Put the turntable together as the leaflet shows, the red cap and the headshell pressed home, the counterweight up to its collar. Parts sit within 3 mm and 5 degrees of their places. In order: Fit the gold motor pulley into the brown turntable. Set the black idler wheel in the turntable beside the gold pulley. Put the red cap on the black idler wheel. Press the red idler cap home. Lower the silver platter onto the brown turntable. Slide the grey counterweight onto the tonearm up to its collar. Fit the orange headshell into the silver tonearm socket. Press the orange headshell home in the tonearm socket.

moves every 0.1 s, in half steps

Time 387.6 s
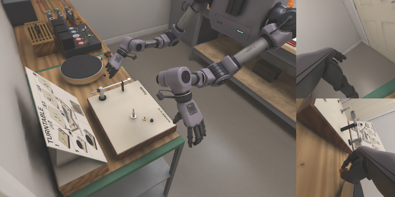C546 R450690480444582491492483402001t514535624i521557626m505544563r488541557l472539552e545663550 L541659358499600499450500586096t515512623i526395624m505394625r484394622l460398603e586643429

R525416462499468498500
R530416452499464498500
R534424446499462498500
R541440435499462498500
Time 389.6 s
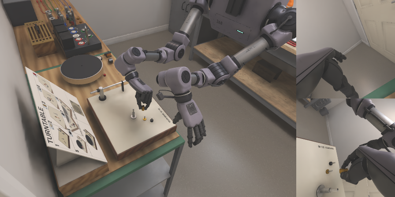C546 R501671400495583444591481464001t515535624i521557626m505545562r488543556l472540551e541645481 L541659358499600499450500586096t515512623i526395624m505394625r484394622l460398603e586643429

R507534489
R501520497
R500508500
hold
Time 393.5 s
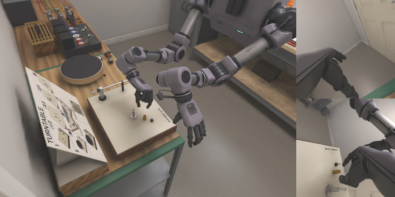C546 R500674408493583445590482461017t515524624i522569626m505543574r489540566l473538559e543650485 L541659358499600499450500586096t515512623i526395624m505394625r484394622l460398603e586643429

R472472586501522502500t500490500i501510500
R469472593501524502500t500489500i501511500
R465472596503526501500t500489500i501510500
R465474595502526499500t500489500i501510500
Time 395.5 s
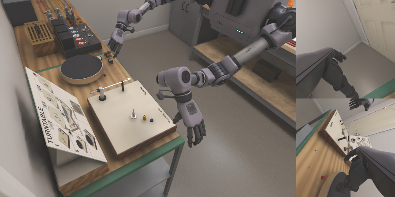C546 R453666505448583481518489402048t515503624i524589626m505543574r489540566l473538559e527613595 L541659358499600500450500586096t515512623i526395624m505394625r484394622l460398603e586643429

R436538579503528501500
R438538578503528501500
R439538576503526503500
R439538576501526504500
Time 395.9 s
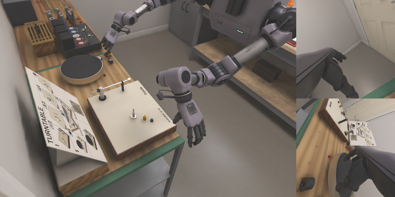C546 R439674522445583493498491400048t515503624i524589626m505543574r489540566l473538559e529615595 L541659358499600500450500586096t515512623i526395624m505394625r484394622l460398603e586643429

R441540573501526502500
R444542570503526501500
R451546561503522501500
R461550547503516503500
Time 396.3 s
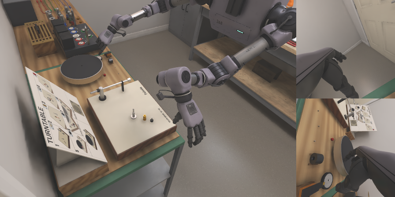C546 R426685539444583505479491403048t515503624i524589626m505543574r489540566l473538559e530625590 L541659358499600499450500586096t515512623i526395624m505394625r484394622l460398603e586643429

R474544530501510502500
R487534513501506502500
R496520506
R500510500
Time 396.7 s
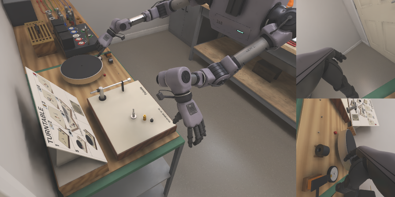C546 R424691542443582507475491404048t515503624i524589626m505543574r489540566l473538559e530632585 L541659358499600499450500586096t515512623i526395624m505394625r484394622l460398603e586643429

hold
hold
R496508499
R492518501
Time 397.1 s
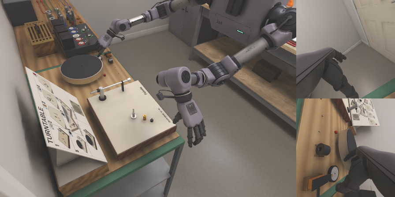C546 R423692542443582507475491403048t515503624i524589626m505543574r489540566l473538559e530633584 L541659358499600499450500586096t515512623i526395624m505394625r484394622l460398603e586643429

R485528501
R482536502
R484536501499500498500
R488530502t500501500
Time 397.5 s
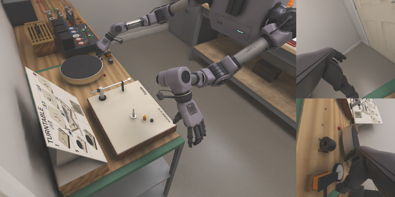C546 R420699543444582507475491404048t515503624i524589626m505543574r489540566l473538559e528638577 L541659358499600499450500586096t515512623i526395624m505394625r484394622l460398603e586643429

R490524501
R492520503t501505500i500496500m500500499r500500499l500500499
R496512501t500501500i500500499m500501500r500499500l500499500
R498504501i500501500
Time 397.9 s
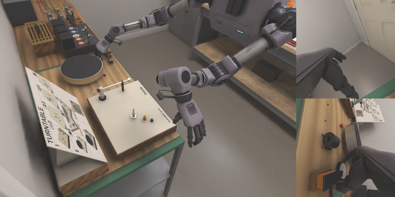C546 R418702543444582507475491404045t515505624i524588625m505544574r489540566l473537559e526640573 L541659358499600499450500586096t515512623i526395624m505394625r484394622l460398603e586643429

Rt501506500i500496500r500501500
Rt501501500i500498500r500501500
R500502500500500500500
Rt500504500i500498500
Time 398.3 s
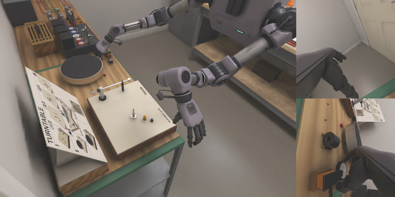C546 R418703543444582508475492404044t515506624i524586626m505544574r489541566l473537559e526640573 L541659358499600499450500586096t515512623i526395624m505394625r484394622l460398603e586643429

Ri499495500
hold
Rt501504500i500495500
Rt501504500i499495500
Rt501504500i499495500
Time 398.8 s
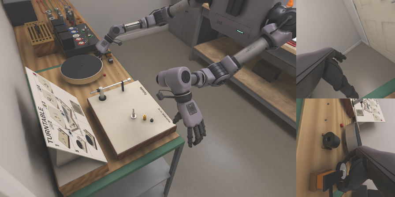C546 R418703543444582508475492404038t514508624i523579626m505544574r489541566l473537559e526640572 L541659358499600499450500586096t515512623i526395624m505394625r484394622l460398603e586643429

Rt501504500i500495500
Rt501505500i500495500
Rt501502501i500498500
Rt501506500i500494499m500499499r500500499l500501499
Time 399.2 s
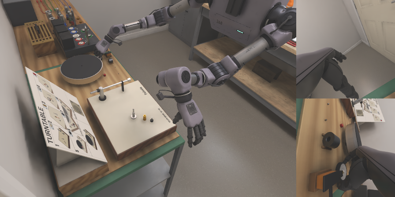C546 R418703543444582507475492404035t514510624i523577626m505544574r489541566l473537559e526640572 L541659358499600499450500586096t515512623i526395624m505394625r484394622l460398603e586643429

Rt501510499i499490498m500500497r500500497l500500498
Rt501512499i499489498l500500497
Rt502513499i499488498m500500497r500500497
Rm500500497r500500497l500500498
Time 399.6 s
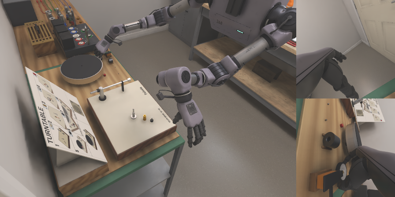C546 R418703543444582507475492404033t514511624i523576625m505544570r489541562l473537556e526640572 L541659358499600499450500586096t515512623i526395624m505394625r484394622l460398603e586643429

Rm500500497l500500498
Rm500500497r500500497l500500498
R500498500
R500490500m500500497r500501497l500501498
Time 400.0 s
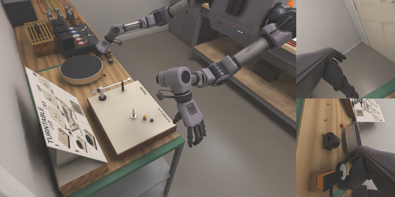C546 R418702543444582507475492404033t514511624i523576625m505544567r488541559l473537554e526640573 L541659358499600499450500586096t515512623i526395624m505394625r484394622l460398603e586643429

R500478500
R500460500m500500497r500501498l500501498
R501444497500496500500
R501430496500492500500
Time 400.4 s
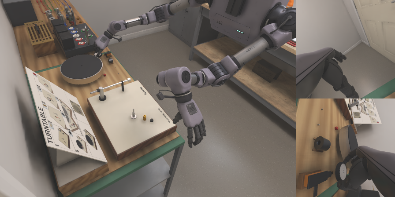C546 R418695543444582507476492403033t514511624i523576625m505544564r488542556l473538552e527637577 L541659358499600499450500586096t515512623i526395624m505394625r484394622l460398603e586643429

R502420493500490500500m500501499r500501499l500501499
R507408489500486500500
R512404481500482500500
R520404466500480500500
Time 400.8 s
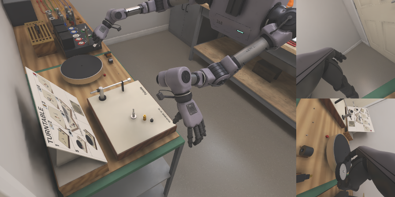C546 R420676540443582502486492401034t514511624i523576625m505545563r488543555l472539551e525623587 L541659358499600500450500586096t515512623i526395624m505394625r484394622l460398603e586643429

R529416450499480498500
R539432434497478499500
R545452421498478501500
R551470413500480500500
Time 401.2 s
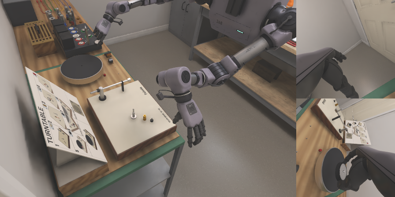C546 R428661526443582493501492400034t514511624i523576625m505545563r488543555l472539551e523612592 L541659358499600500450500586096t515512623i526395624m505394625r484394622l460398603e586643429

R552484410500482500500
R550492407497482499500
R552498406499482498500
R551502409500484500500
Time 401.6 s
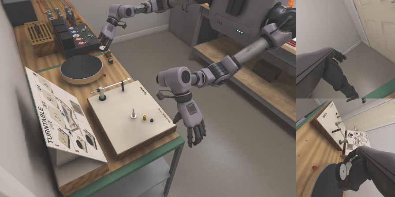C546 R440659504445582485516492402034t514511624i523576625m505545563r488543555l472539551e524624586 L541659358499600499450500586096t515512623i526395624m505394625r484394622l460398603e586643429

R553502408500484500500
R554504405498482501500
R550504407498482501500
R549504409500484500500
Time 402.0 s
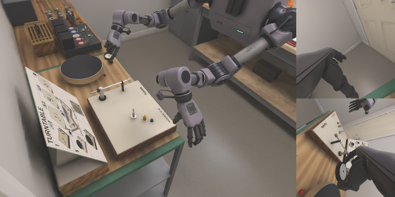C546 R452659484447582477528492404034t514511624i523576625m505545563r488543555l472539551e526643569 L541659358499600499450500586096t515512623i526395624m505394625r484394622l460398603e586643429

R553502408500484500500
R553504408500484500500
R552504406499482498500
R550506407500482500500
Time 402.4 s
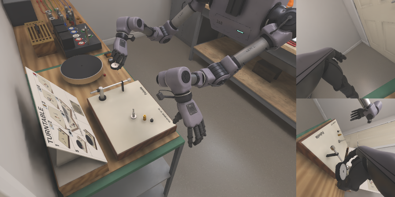C546 R463660463451582471540491409034t514511624i523576625m505545563r488543555l472539551e531656545 L541659358499600499450500586096t515512623i526395624m505394625r484394622l460398603e586643429

R551506409500484500500
R552506410502484499500
R551504409502484499500
R552504406500484500500
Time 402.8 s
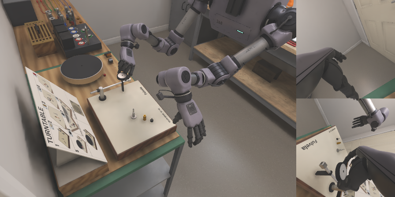C546 R473661446454582466549492413034t514511624i523576625m505545563r488543555l472539551e539662519 L541659358499600499450500586096t515512623i526395624m505394625r484394622l460398603e586643429

R550506411500484500500
R546506419500484500500
R538504432500488500500
R528502452500492500500
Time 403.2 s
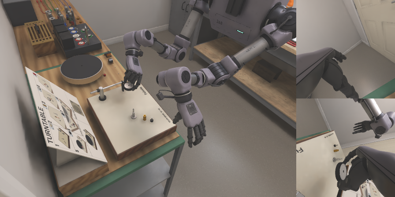C546 R484663427458582461559492420034t514511624i523576625m505545563r488543555l472539551e548660500 L541659358499600499450500586096t515512623i526395624m505394625r484394622l460398603e586643429

R516502471500494500500
R506500487
hold
hold
hold
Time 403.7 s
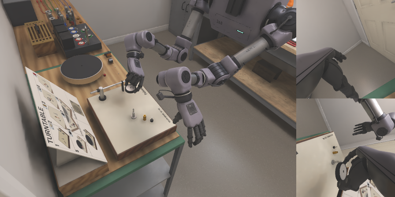C546 R485663424459582460560492421034t514511624i523576625m505545563r488543555l472539551e550659496 L541659358499600499450500586096t515512623i526395624m505394625r484394622l460398603e586643429

hold
hold
R499500503
hold
R498500501
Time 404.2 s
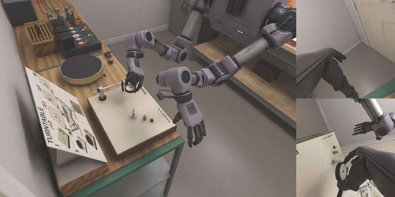C546 R485663425459582460560492421034t514511624i523576625m505545563r488543555l472539551e549659496 L541659358499600499450500586096t515512623i526395624m505394625r484394622l460398603e586643429

hold
hold
hold
B500508500
B499522500
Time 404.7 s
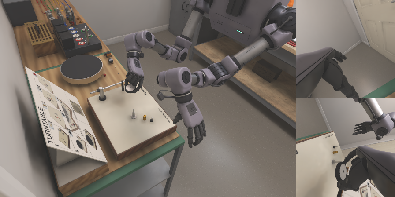C546 R485663424459582461560492421034t514511624i523576625m505545563r488543555l472539551e550659496 L541660357499600500450500586096t515512623i526395624m505394625r484394622l460398603e586643428

B498538501
B497550501
B497556501
B496558501
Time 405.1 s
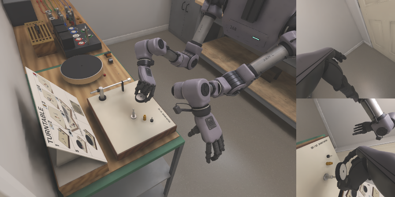C546 R500663407459582460561492421034t514511624i523576625m505545563r488543555l472539551e563659481 L556659341499600499450500586096t515512623i526395624m505394625r484394622l460398603e599643414

B497554501
B497543501
Rt500513499l500501500 B498530501
B499514500
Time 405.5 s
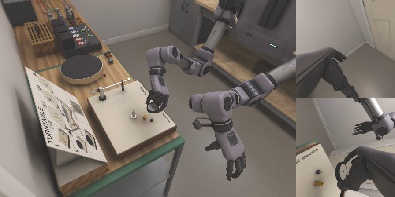C546 R513663393459582460561492421034t513511624i523576625m505545563r488543555l472540551e576659466 L569659327499600499449500586096t515512623i526395624m505394625r484394622l460398603e612643399

hold
hold
Rt503512499
hold
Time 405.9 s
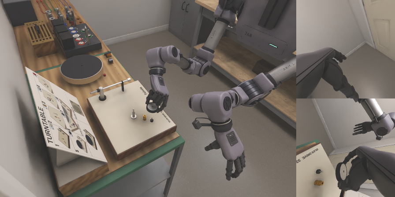C546 R512663394459582460561492421034t513511624i523576625m505545563r488543555l472540551e576659466 L568659328499600499449500586096t515512623i526395624m505394625r484394622l460398603e613643399

hold
hold
R500506500
R498516501
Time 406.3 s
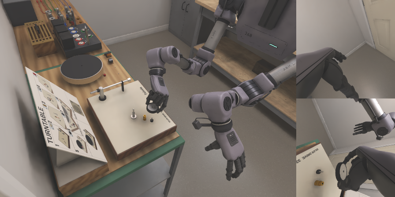C546 R512664394459582460561492421034t513511624i523576625m505545563r488543555l472540551e576659466 L568659328499600499449500586096t515512623i526395624m505394625r484394622l460398603e613643399

R499532503
R497542503
R499548503
R499546503
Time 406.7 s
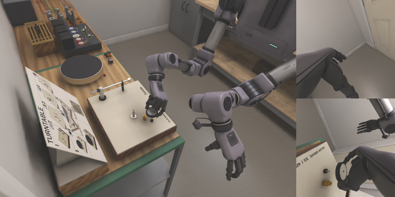C546 R512672394459582460561492421034t513511624i523576625m505545563r488543555l472540551e578661469 L568659328499600499449500586096t515512623i526395624m505394625r484394622l460398603e613643399

R499534503
R501520502
R500510500
hold
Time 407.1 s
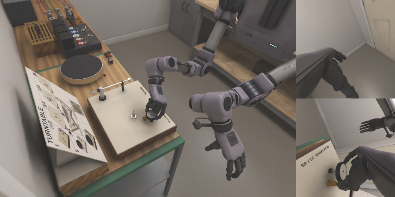C546 R512677395459582460561492421034t513511624i523576625m505545563r488543555l472540551e579662470 L568659328499600499449500586096t515512623i526395624m505394625r484394622l460398603e613643399

hold
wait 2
R503506501
R503514501499500498500t503513499
R503516501
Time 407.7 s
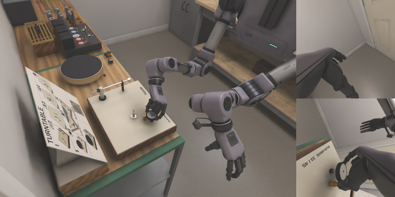C546 R512678395459582460561492421034t514511624i523576625m505545563r488543555l472540551e579663471 L568659328499600499449500586096t515512623i526395624m505394625r484394622l460398603e613643399

R500516500
R500520500
R502522499
R501522502
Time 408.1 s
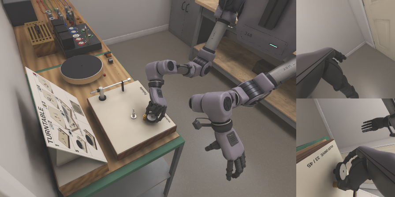C546 R512682395460582460561491421034t514511624i523576625m505545563r488543555l472540551e580663472 L568659328499600499449500586096t515512623i526395624m505394625r484394622l460398603e613643399

R500520500
R500512500
hold
R500500500
hold
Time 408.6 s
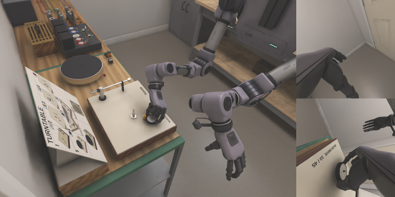C546 R512685395460582460561491421034t514511624i523576626m505545563r488543555l472540551e581664472 L568659328499600499449500586096t515512623i526395624m505394625r484394622l460398603e613643399

Rt501510500i499491499
Rt501503500i500497500
Rt500499500i500501500
hold
Rt500499500
Rt500499500i500501500
Rt500497500i500503500
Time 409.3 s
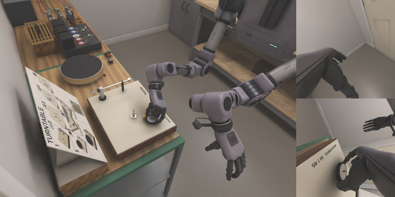C546 R512685395460582460561491421037t514509624i523578626m505545563r488543555l472540551e581664472 L568659328499600499449500586096t515512623i526395624m505394625r484394622l460398603e613643399

Rt501494500i501508500m500499503r500499503l500499502
Ri501509500m500499507r500499505l500499504
Rt501498500m500498507r500499506l500499504
Rm500500506r500499506l500499505
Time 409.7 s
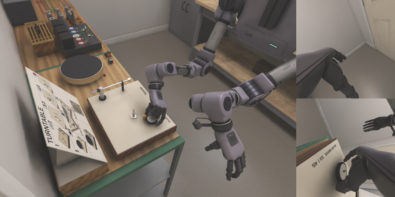C546 R512685395460582460561491421046t515504624i524587626m505543570r488541561l473539555e581664472 L568659328499600499449500586096t515512623i526395624m505394625r484394622l460398603e613643399

Rt500501500m500500504r500499505
R500498500m500501503l500499503
R503490503m500500502r500499502l500499502
R507478508
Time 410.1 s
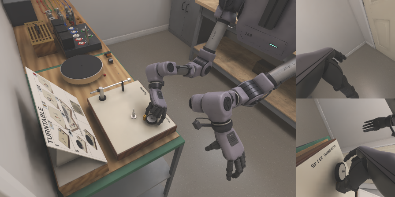C546 R512684395460582460561491421046t515505624i524588626m505543574r489540566l473538559e581664472 L568659328499600499449500586096t515512623i526395624m505394625r484394622l460398603e613643399

R510470518500502500500
R509468533500504500500t500501500i500498500
R506480559498510501500t500505500i499495500
R499494585496516501500t500508500i499492500
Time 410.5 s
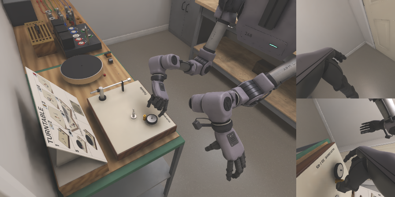C546 R514678405457582461556491418041t515508624i524584626m505543574r489540566l473538559e582666478 L568659328499600499449500586096t515512623i526395624m505394625r484394622l460398603e613643399

R486504602497520503500t500510500i499490500
R472504605497522503500t500510500i499490500
R458504601496524501500t500509500
R451504599496524501500t500508500i499495500
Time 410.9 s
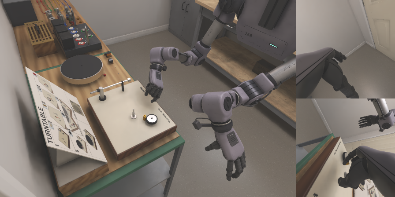C546 R508679425450580467544490411025t515518624i523574626m505543574r489540566l473538559e581669504 L568659328499600500449500586096t515512623i526395624m505394625r484394622l460398603e613643399

R446504595497522503500t500498500i500497500
R441504594497522503500t500503499i499491498m500500498r500500498l500500499
R438504595497522503500t500501500i500498500m500500501r500500501l500500501
R437504593497522503500i500499500m500500501r500500501l500500501
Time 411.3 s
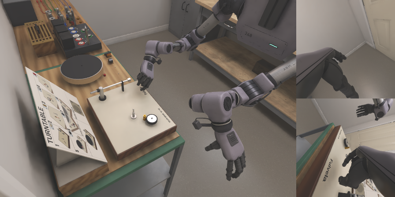C546 R494680448443578474527488404018t515522624i522567625m505543574r489540566l473537560e574660531 L568659328499600500449500586096t515512623i526395624m505394625r484394622l460398603e613643399

R437504593497522503500t501505500i500497500m500500499r500500499l500500499
R436504592498522505500t500501500i500502500m500501500r500501500l500500499
R434506592498522505500m500500501
R435506588497522503500m500500501r500500501l500500501
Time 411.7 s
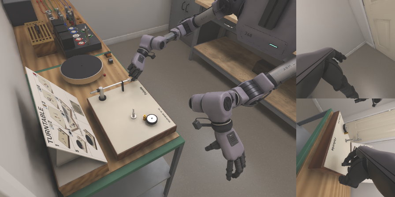C546 R480681468438576482511486402018t515523624i522569625m505544574r489541566l473538559e568645551 L568659328499600500449500586096t515512623i526395624m505394625r484394622l460398603e613643399

R432506587497522503500
R429506583497522503500
R424510581497524503500
R420512574498524505500
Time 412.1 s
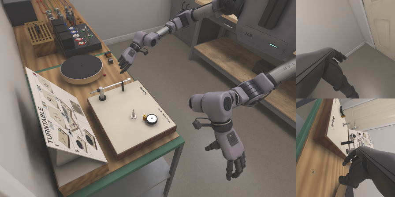C546 R464682486434575491495484401019t515523624i523570625m505544574r489540566l473538560e563635558 L568659328499600500449500586096t515512623i526395624m505394625r484394622l460398603e613643399

R414518563499524504500
R411524554499522503500
R424538537499518503500
R448548520499512503500
